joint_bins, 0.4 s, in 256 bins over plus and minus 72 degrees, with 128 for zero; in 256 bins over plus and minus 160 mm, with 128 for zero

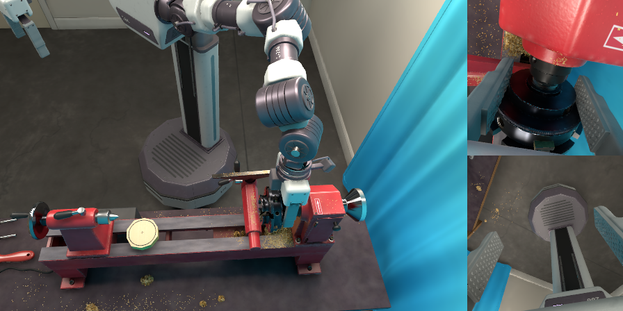R joints 141 2 -105 84 -84 51 168, 445 9 432, 0 0 -100, 0 -100 0, 104. L joints -5 117 -18 63 -70 31 24, 316 746 282, 13 13 -98, 70 69 18, 66. Torso joints 687. Camera 654 859 987, -44 -35 -83, -66 75 3

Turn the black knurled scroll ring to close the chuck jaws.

128 128 128 128 128 128 128 255 128 128 128 128 128 128 128 213 128
